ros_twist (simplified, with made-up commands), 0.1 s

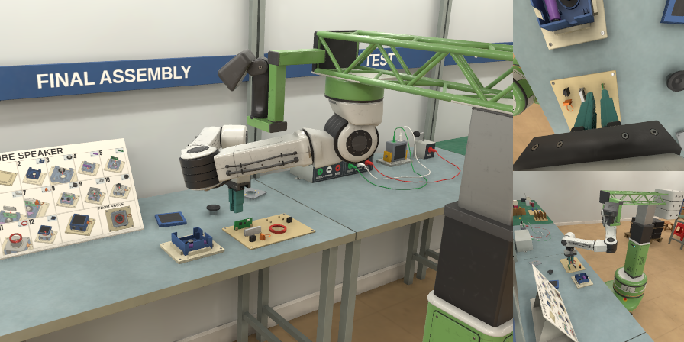R 720 80 86, -5 0 -100, 100 -1 -5, 14. Base. Camera -604 937 732, 78 -55 -31, -57 -82 3

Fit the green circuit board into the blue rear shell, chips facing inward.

twist: {linear: {x: 0.016, y: -0.082, z: -0.058}, angular: {x: 0.01, y: -0.10, z: 0.00}}
gripper: {position: 0.014}
cmd_vel: {linear: {x: 0.000, y: 0.000}, angular: {z: 0.00}}
